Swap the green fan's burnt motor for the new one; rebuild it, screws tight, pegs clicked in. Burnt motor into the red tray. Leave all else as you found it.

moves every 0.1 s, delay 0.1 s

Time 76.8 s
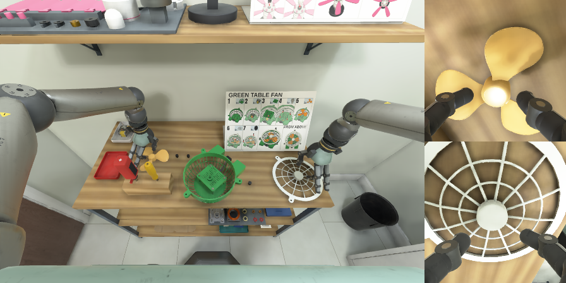C550 R602650337486599492528496404050t500465645i523602630m500533647r477603629e633544280 L425655366495600492550509586044t500531645i523398630m500470646r477397629e405546310 E500550

L500493499
L499498499
hold
hold
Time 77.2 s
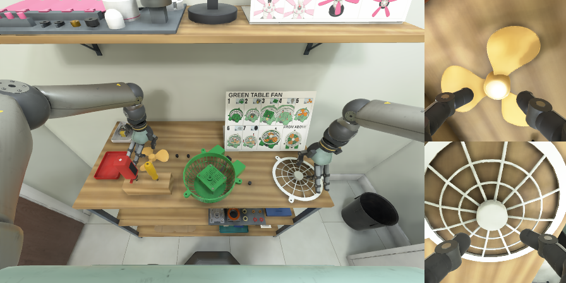C550 R602650337486599492528496404050t500465645i523602630m500533647r477603629e633544280 L425654366495600492550509586044t500531645i523397629m500470646r477397629e405545310 E500550

hold
hold
hold
L500500498
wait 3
Lt500503501i500502501m500498501r500501501
Lt500513503i500508506m500487503r500508506
Lt500525504i500518512m500472503r500518512
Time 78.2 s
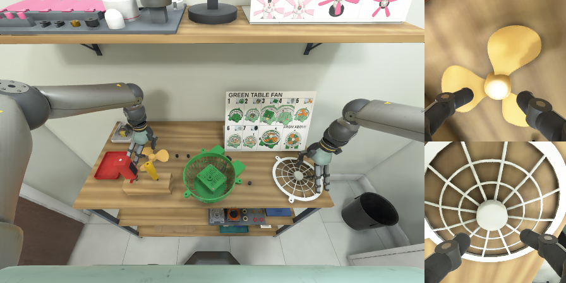C550 R602650337486599492528496404050t500465645i523602630m500533647r477603629e633544280 L425654366495600492550509586046t500533645i523399630m500469647r477398630e405545310 E500550

Lt500535501i500523515m500467501r500524515
Lt500532498i500521512m500470497r500520511
Lm500481497
Lt500513497
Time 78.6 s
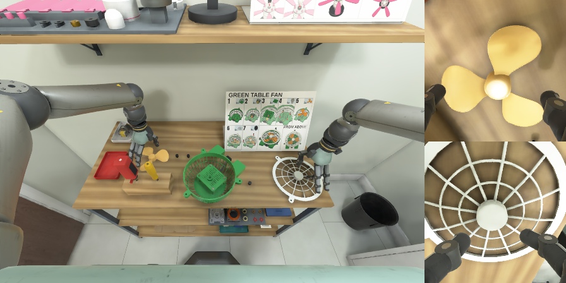C550 R602650337486599492528496404050t500465645i523602630m500533647r477603629e633544280 L425654366495600492550509586109t500563648i523420644m500436649r477420644e405545310 E500550

Lt500507498m500496499
hold
L496493497500499500500t500498499i500504500m500503499r500504500
L491483492500497500500t500494499i500507500m500507499r500508500
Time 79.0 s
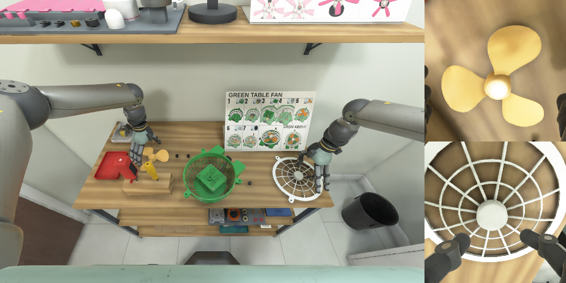C550 R602650337486599492528496404050t500465645i523602630m500533647r477603629e633544280 L425654366495600492550509586126t500575646i523426647m500426647r477425646e405545310 E500550

L482476485501495499500t500491499i500509500m500509500r500510500
L471476476501492499500t500490500i500510500m500510500r500510500
L464477470501489499500t500491500i500510500m500510500r500510500
L463477469502489499500t500492500i500511500m500511500r500511500
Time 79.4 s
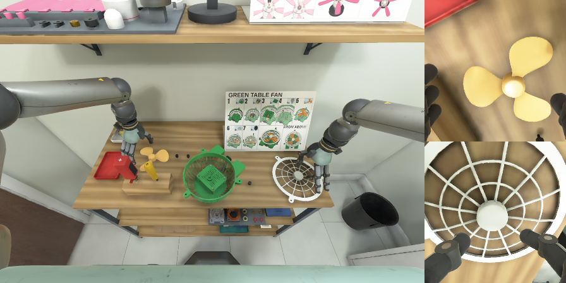C550 R602650337486599492528496404050t500465645i523602630m500533647r477603629e633544280 L417646360496600493544508589112t500566645i523436647m500436647r477436647e394540304 E500550

L468472473502490499500t500494500i500511500m500511500r500511500
L474462478501491499500t500494500i500511500m500511500r500511500
L485455481500493500500t500493500i500511500m500511500r500511500
L496452481500494500500t500492499i500511500m500512500r500511500e489476480
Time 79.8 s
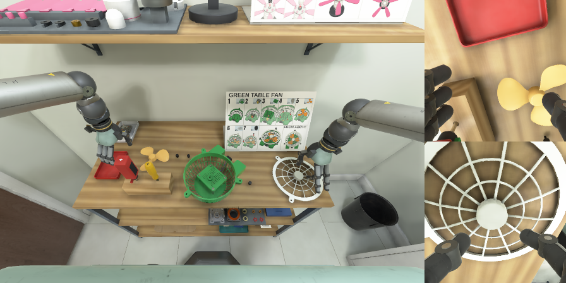C550 R602650337486599492528496404050t500465645i523602630m500533647r477603629e633544281 L404633349499600495530505595091t500558646i523450647m500449647r477450647e378534289 E500550

L506452481501493500500t500491499i500504500m500505500r500505500e495470483
L515452481501493500500t500491500i500504500m500505500r500505500e500466486
L522457479501493500500t500490500i500503500e503468488
L528464476501491500500t500501500i500501500m500501500r500501500e503475490
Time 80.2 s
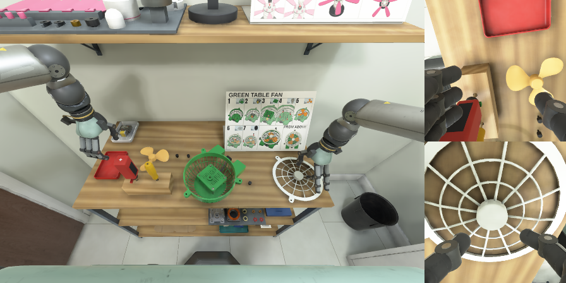C550 R602650337486599492528496404050t500465645i523602630m500533647r477603629e633544281 L407610340499600497519503598071t500548645i523459647m500459647r477459647e374519278 E500550

L532477472501489500500t500497500i500504500m500504500r500504500e502482491
L536490469501489499500t500500499i500501500m500501500r500501500e503486494
L531502473501491499500t500496500e502494499
L519512483501494499500t500495500e501502503
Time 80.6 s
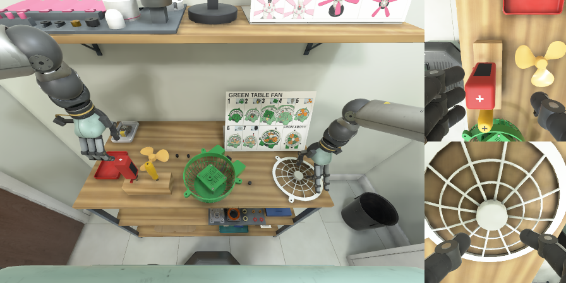C550 R602650337486599492528496404050t500465645i523602630m500533647r477603629e633544281 L419602330500600499505501600066t500546645i523461647m500462647r477462647e374514274 E500550

L508514492500497499500t500497500i500502500m500501500r500501500
L502507498t500492499i500504499m500504499r500504499
Lt500498500i500500499m500499500r500499500
L500499499500500500500i500498500
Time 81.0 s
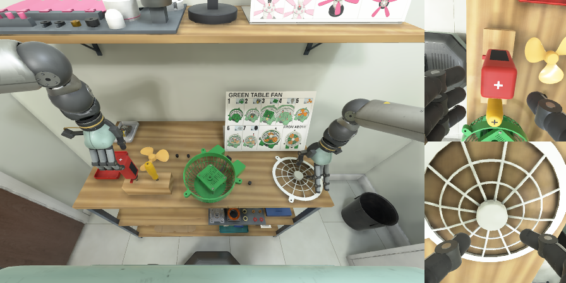C550 R602650337486599492528496404050t500465645i523602630m500533647r477603629e633544281 L425606325500600500499500600059t500540645i523463647m500463646r477463646e374514275 E500550

L500499498
Lm500499500r500499500
L498506500
L496518503
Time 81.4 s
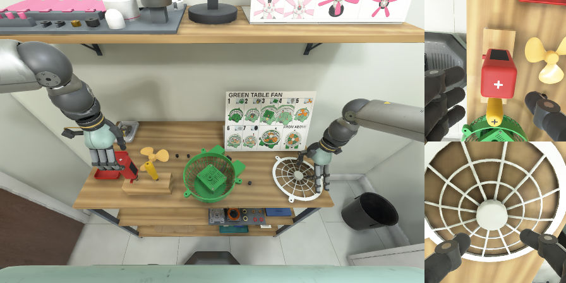C550 R602650337486599492528496404050t500465645i523602630m500533647r477603629e633544281 L425606325500600500499500600061t500540645i523461647m500461647r477461647e374514275 E500550

L496533504
L497545502
L499547499e500526514
L500542498e500526512
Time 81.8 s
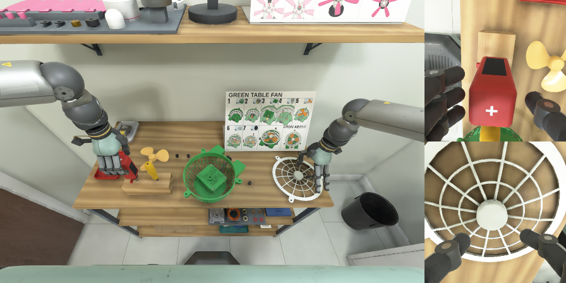C550 R602650337486599492528496404050t500465645i523602630m500533647r477603629e633544281 L423622327500600499499501600061t500540645i523461647m500461647r477461647e374523280 E500550

L500531499e502521510
L500522499e499520506
L500513499e500513504
Le499506501
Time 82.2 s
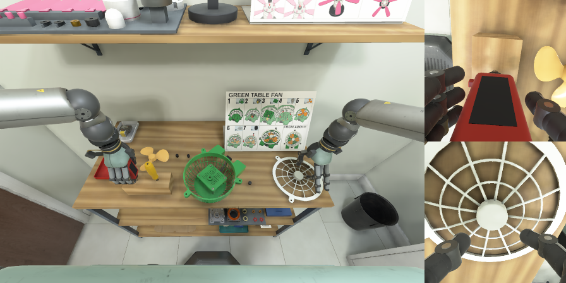C550 R602650337486599492528496404050t500465645i523602630m500533647r477603629e633544281 L423635327500600500499500600061t500540645i523461647m500461647r477461647e374531283 E500550

hold
hold
L499502499
hold
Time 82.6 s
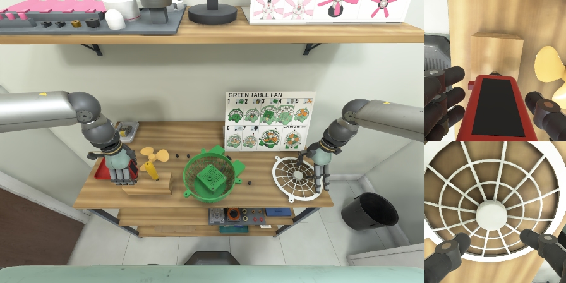C550 R602650337486599492528496404050t500465645i523602630m500533647r477603629e633544281 L423635327500600500499500600061t500540645i523461647m500461647r477461647e373532283 E500550

Lt500497500i500503500r500503500
Lt500495500i500505500r500505500
Li500505500r500505500
Lt500495500i500505500r500505500
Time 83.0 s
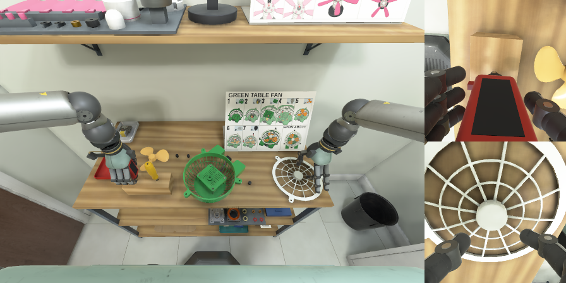C550 R602650337486599492528496404050t500465645i523602630m500533647r477603629e633544281 L423635327500600500499500600060t500539645i523463647m500461647r477463647e373532283 E500550

Lt500495500i500505500r500505500
Lt500495500i500505500r500505500
Lt500495500i500505500r500505500
Lt500495500i500506500r500505500
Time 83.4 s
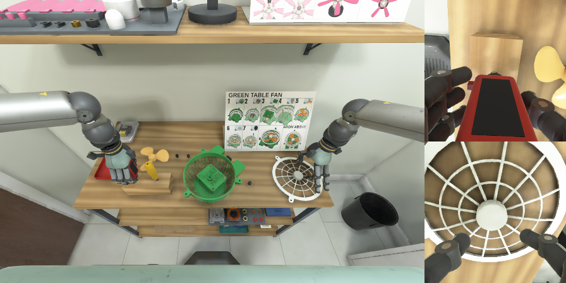C550 R602650337486599492528496404050t500465645i523602630m500533647r477603629e633544281 L423635327500600500499500600054t500533645i523469647m500461647r477469647e373532283 E500550

Lt500494500i500506500r500505500
Lt500494500i500506500r500505500
Lt500498500i500500499r500505500
Lt500493498i500505499m500504500r500503499
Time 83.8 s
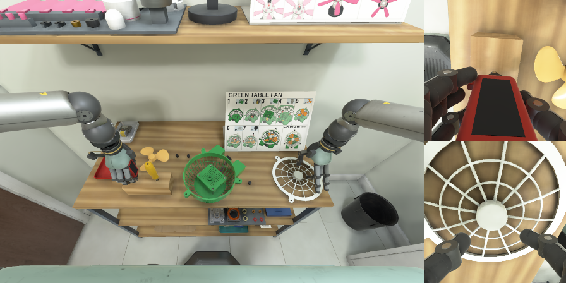C550 R602650337486599492528496404050t500465645i523602630m500533647r477603629e633544281 L423635327500600500499500600049t500528645i523473647m500461647r477474647e373532283 E500550

Lt500475490i500514496m500514498r500512496
Lt500460479i500524492m500523495r500521492
Lt500456474i500527490m500521495r500525491
Lt500456473i500530489m500514497r500528490
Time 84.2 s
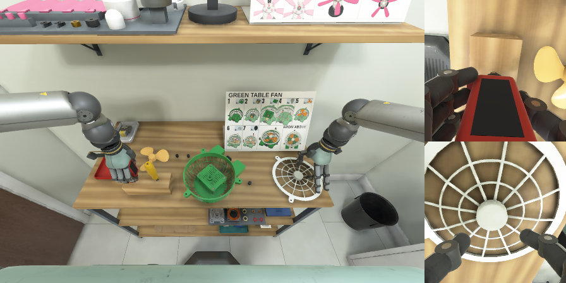C550 R602650337486599492528496404050t500465645i523602630m500533647r477603629e633544281 L423635327500600500499500600036t500525644i523474647m500472645r477475646e373532283 E500550

hold
Lr500527490
Li500529489
hold
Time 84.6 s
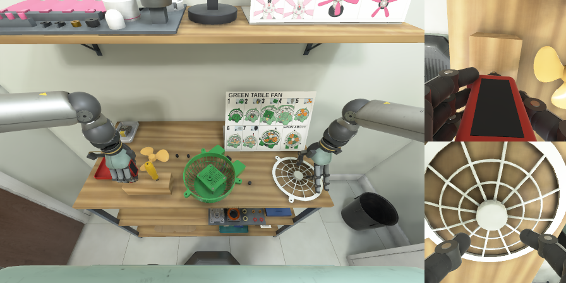C550 R602650337486599492528496404050t500465645i523602630m500533647r477603629e633544281 L423635327500600501499499600036t500525644i523475647m500472645r477476646e373532283 E500550

hold
hold
hold
hold
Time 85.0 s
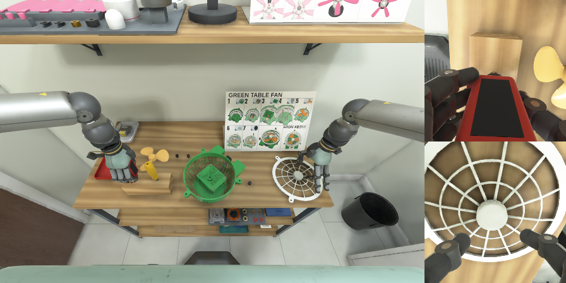C550 R602650337486599492528496404050t500465645i523602630m500533647r477603629e633544281 L423635327500600501499499600036t500525644i523475647m500472645r477476646e373532283 E500550

hold
hold
hold
hold
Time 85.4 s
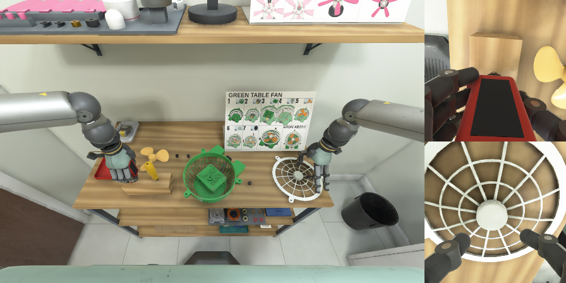C550 R602650337486599492528496404050t500465645i523602630m500533647r477603629e633544281 L423635327500600501499499600036t500525644i523475647m500472645r477476646e373532283 E500550

R488494498500501504500t500499500m500501500 L499490498
R474488496500502510500t500495500m500505500 L499476498
R463482494501503515500t500492500m500508500 L500459498
R457479493500504518500t500489500m500511500 L500447498
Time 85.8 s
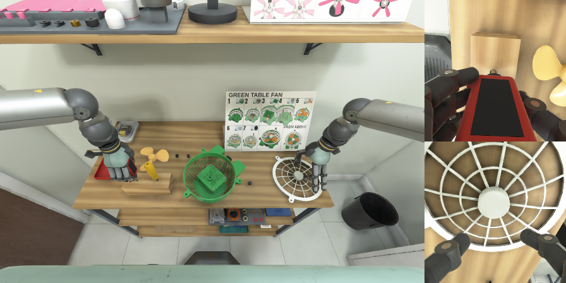C550 R594647336476597492526499403055t500463645i523602630m500535647r477603629e635544277 L424629326501600500499500600036t500525644i523475647m500472646r477476646e372528279 E500550

R453478493500505520500t500488500m500511500 L504442498e505472494
R453478494499505520500t500489500m500510500 L509445499e511464497
R452478494499504521500t500493500 L515446500e517456498
R453479494499504521500 L519448500e521455498
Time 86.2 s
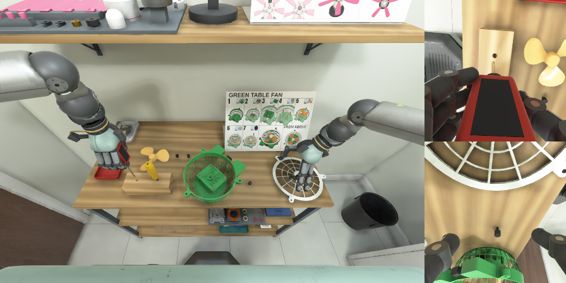C550 R576639334453588494519504402077t500452645i523602630m500547647r477603629e637546274 L425608327501600500499500600036t500525644i523475647m500472646r477476646e374519277 E500550

R452479493498504521500 L521448499e522458496
R452479493498504520500 L523451499e524461496
R451479493498504520500 L532462499501500500500e529464502
R451479494498503521500 L542476499e532473512
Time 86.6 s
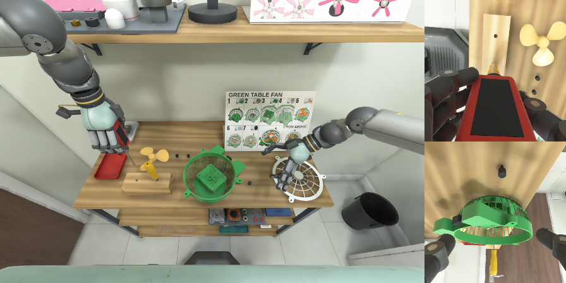C550 R552628332426568496511506401083t500449645i523602630m500550647r477603629e639550271 L436584327500600500499500600036t500525644i523475647m500472646r477476646e385497275 E500550

R452480494498503521500 L548495499e533486522
R451480494498503521500 L551509500500500500500e534494528
R451480494498503521500 L549519500
R449479494497503521500 L548524499
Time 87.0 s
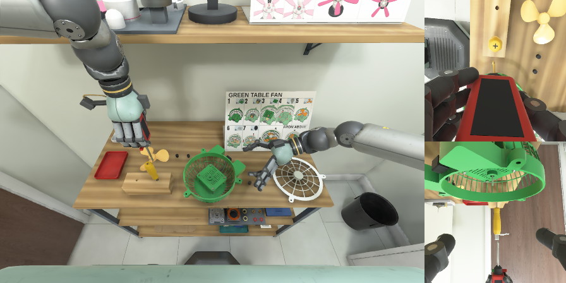C550 R534621330411546497506505400083t500449645i523602630m500550647r477603629e638555271 L454583327499600501499499600036t500525644i523475647m500472646r477476646e396493282 E500550

R450479493497502521500 L547526498501501500500
R453481493497502520500e486524515 L546526498
R462485495498502516500e487519514 L543524499
R473489496499502511500 L538520499
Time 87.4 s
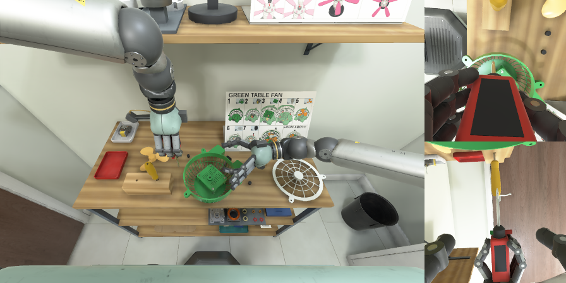C550 R510611327401515499502501400083t500449645i523602630m500550647r477603629e632566277 L477596326498600501500499600036t500525644i523475647m500472646r477476646e416497298 E500550

R485494497499501506500 L527514499
L516508498
L506503498
hold
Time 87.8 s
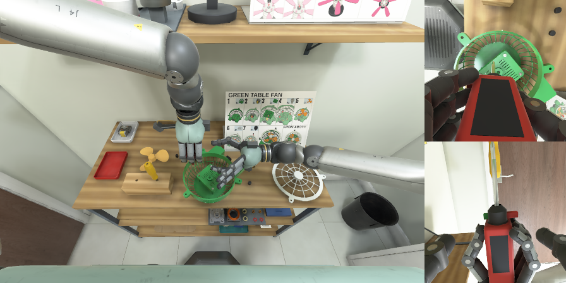C550 R505608327400507500500500400083t500449645i523602630m500550647r477603629e630569278 L488602326499600501500499600036t500525644i523475647m500472646r477476646e423499303 E500550

L498498499
hold
hold
hold
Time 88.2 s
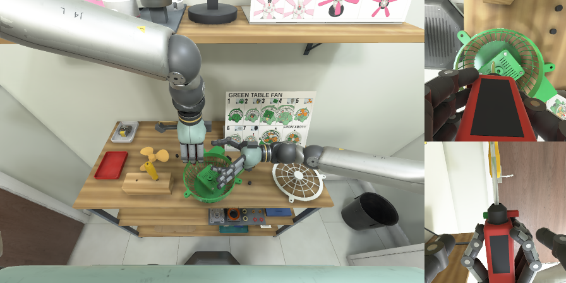C550 R505609327400507500500500400083t500449645i523602630m500550647r477603629e631569278 L488602326499600501500499600036t500525644i523475647m500472646r477476646e424499303 E500550

R487501498
R475502499
R466503499
R465504500
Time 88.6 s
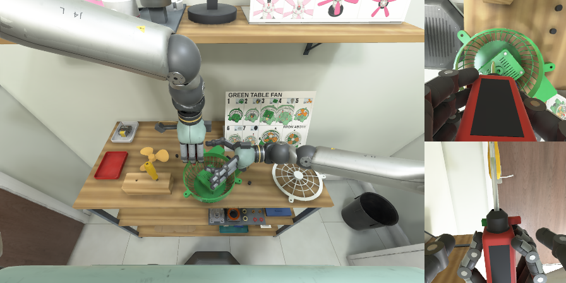C550 R496610327400507500500500400083t500449645i523602630m500550647r477603629e626572283 L488602326499600501500499600036t500525644i523475647m500472646r477476646e423499303 E500550

R474503503
R485501506
R494499508
R499499509
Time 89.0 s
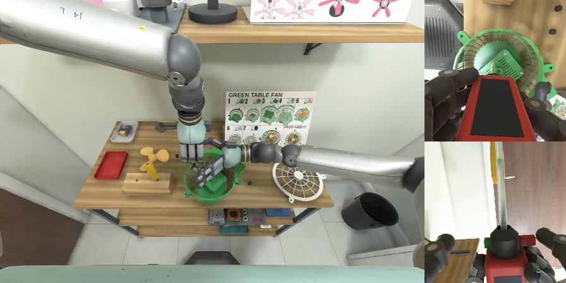C550 R489611329400507500500500400083t500449645i523602630m500550647r477603629e621575287 L488602326499600501500499600036t500525644i523475647m500472646r477476646e424499303 E500550

R500499507
Rm500496500
R502499494m500493500
R508498485m500492500 Lm500513497r500528489
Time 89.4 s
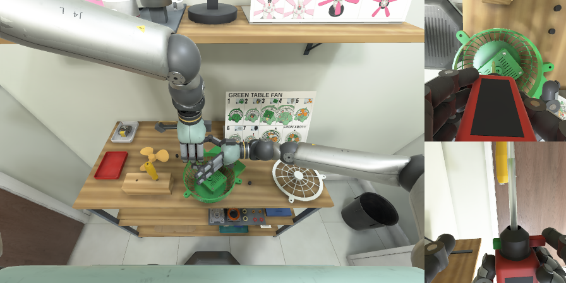C550 R489611330400507500500500400087t500449645i523602630m500554646r477603629e621575288 L488602327499600501500499600036t500525644i523475647m500472646r477476646e424499303 E500550

R522497486m500493500
R534497492m500498500
R533497497m500501500
R525498498e511491489
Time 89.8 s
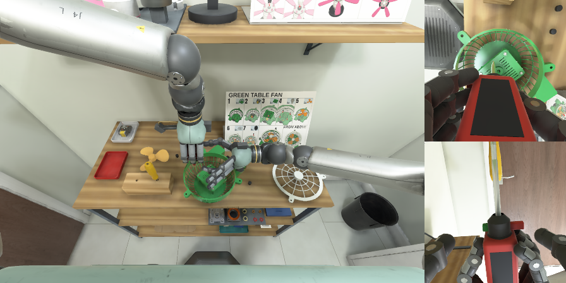C550 R501610327400508500500500400082t500449645i523602630m500548646r477603629e628572280 L488602326499600501500499600036t500525644i523475647m500472646r477476646e423499303 E500550

R512499499e505494496
hold
hold
R499499499
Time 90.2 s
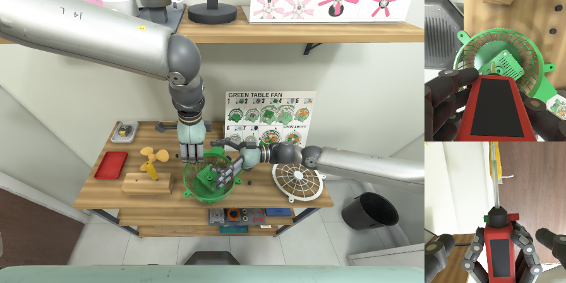C550 R504610327400507500500500400083t500449645i523602630m500549646r477603629e630570279 L488602326499600501500499600036t500525644i523475647m500472646r477476646e423499303 E500550

R497499499
R487500498
R475501498
R466501498
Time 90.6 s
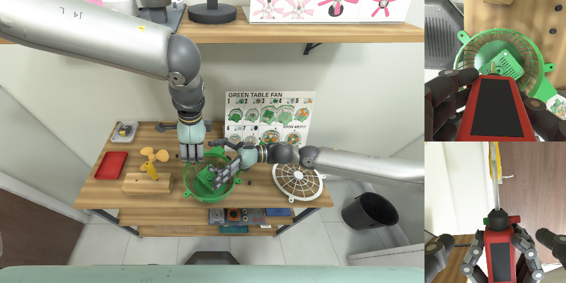C550 R499610327400507500500500400083t500449645i523602630m500549646r477603629e627572282 L488602326499600501500499600036t500525644i523475647m500472646r477476646e423499303 E500550

R465501500
R475501503
R488500507
R497499510
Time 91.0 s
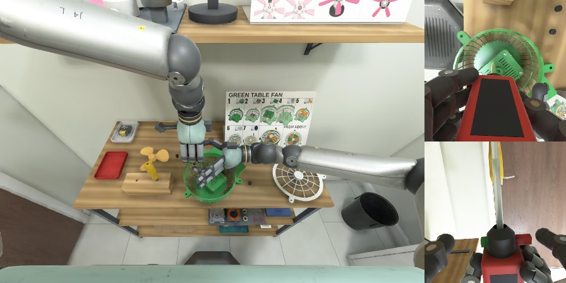C550 R489611328400507500500500400083t500449645i523602630m500549646r477603629e621575287 L488602326499600501500499600036t500525644i523475647m500472646r477476646e424499303 E500550

R500499510
R500499508
Rm500495501
R501499491
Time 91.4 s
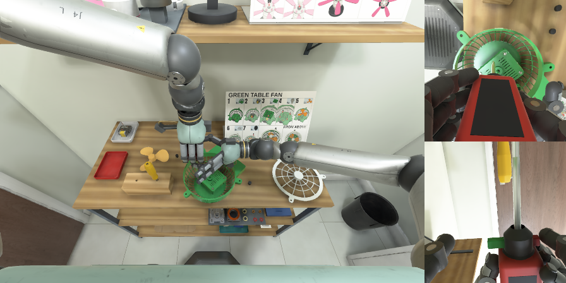C550 R489611332400507500500500400086t500449645i523602630m500552646r477603629e620575289 L488602326499600501500499600036t500525644i523475647m500472646r477476646e423499303 E500550

R506498481e508496493
R520498483e516492486 L500498498
R534497492m500501500e520489481
R535497497m500501500e518489482
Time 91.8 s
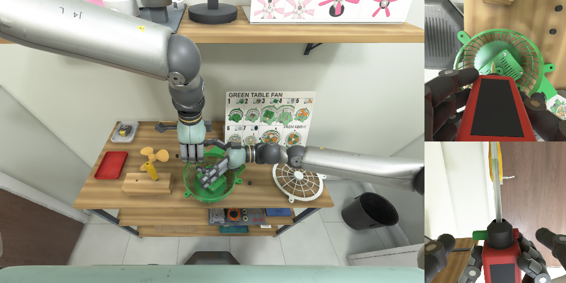C550 R497610327400508500500500400083t500449645i523602630m500549647r477603629e627572283 L488602326499600501500499600036t500525644i523475647m500472646r477476646e424499303 E500550

R526497499
R513499499
R503499499
hold
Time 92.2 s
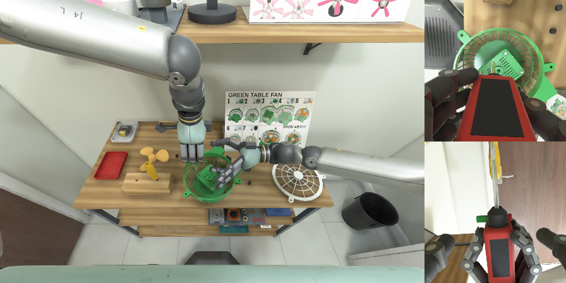C550 R504610327400507500500500400084t500449645i523602630m500550647r477603629e630570279 L488602326499600501500499600036t500525644i523475647m500472646r477476646e423500303 E500550

hold
R507505497499501492500t500502500m500499500 L510501500
R516511496498502483500t500505500m500495500 L522504502
R525516495496503475500t500509500m500492500 L536507505501500500500
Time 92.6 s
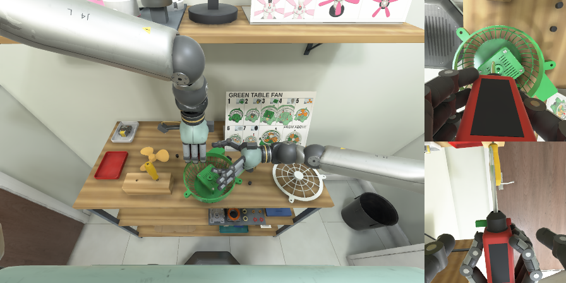C550 R507611326401515501499499400083t500449645i523602630m500550647r477603629e631568278 L491603327499600501500499600036t500525644i523475647m500472646r477476646e425500303 E500550

R530520493495505469500t500511500m500489500 L545509506
R532522492495506466500m500489500 L547509506
R532523492496507466500t500506500m500488500 L542508506
R530522493497508466500t500506500m500488500e496478511 L530506504
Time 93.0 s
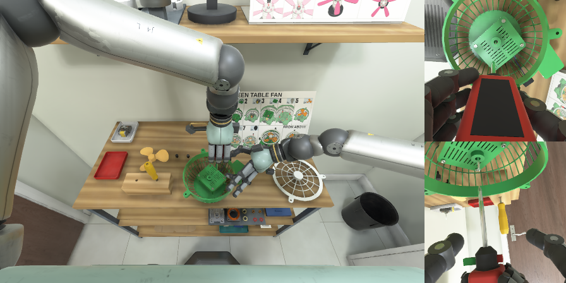C550 R520621324418557506489494401061t500459645i523602630m500538647r477603629e635557274 L510607330499600501500499600036t500525644i523475647m500472646r477476646e442504308 E500550

R527521493497509467500t500508500m500488500e489481521 L519504502
R521517495498507474500t500510500m500495500e487486522 L508501501
R514512496499505481500t500512500m500495500
R507506497500503489500t500508499i500499500m500487497r500499501
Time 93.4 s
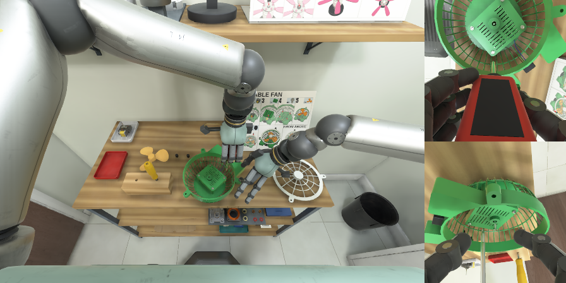C550 R533631322452587511476499403040t500469645i523602630m500526647r477603629e632549282 L517609331499600502500498600036t500525644i523475647m500472646r477476646e452507309 E500550

Rt500501500i500501499m500498500r500500499 L499498498501500500500
Rt500501500m500501500
Rt500502500i500504496m500504501
Rt500503500i500503497r500502498
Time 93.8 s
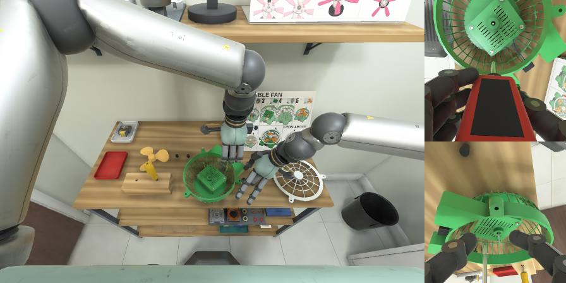C550 R534632322455588512475500403033t500473645i523601631m500523646r477599632e631548283 L517609331499600502500498600036t500525644i523475647m500472646r477476646e452507309 E500550

Rr500502498
Ri500503497
R498499499 L497498499
Rr500502498
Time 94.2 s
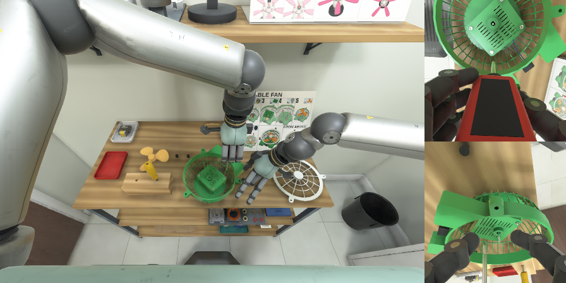C550 R533632322455588512475500403031t500475645i523600631m500523646r477598633e631548283 L517609331499600502500498600036t500525644i523475647m500472646r477476646e451507309 E500550

hold
hold
R499509498r500503498 L500511498
R498518497500501500500 L500522498
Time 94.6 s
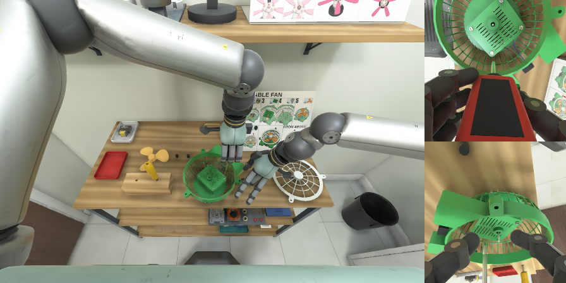C550 R533633322455588512475500403031t500475645i523600631m500523646r477597634e631549283 L517611331499600503500497600036t500525644i523475647m500472646r477476646e452508310 E500550

R498521497r500504497 L500526497499500500500
R498519497r500504496 L500520498
R497516498 L499511498
R496513499r500503497 L499502498t500457474i500530488m500512498r500528488
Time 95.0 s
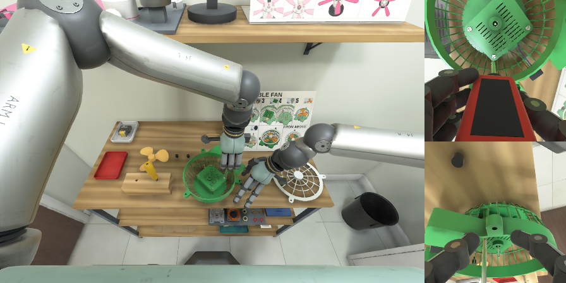C550 R533641321455588512474500403031t500475645i523600631m500523646r477599632e630553284 L517620331499600501500499600036t500525644i523475647m500472646r477476646e453513312 E500550

R495511499
R496510499
R498506500
hold
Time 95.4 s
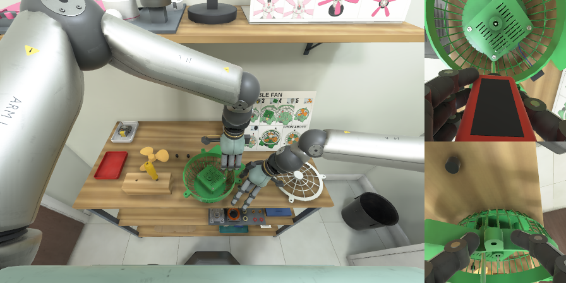C550 R531646321455588512474500403031t500475645i523600631m500523646r477599632e628556285 L517620331499600502500498600036t500525644i523475647m500472646r477476646e453514312 E500550

R499499499
R499499498
Rr500504496
hold
hold
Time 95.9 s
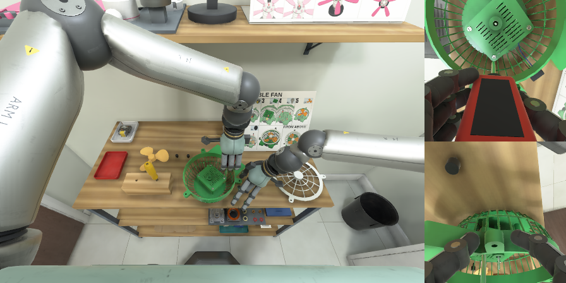C550 R531646321455588512474500403031t500475645i523600631m500523646r477599632e628556285 L517620331499600502500498600036t500525644i523475647m500472646r477476646e453514312 E500550

R500499499
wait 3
Rt500503500i500502498m500497500r500503497
Rt500505500m500495500
hold
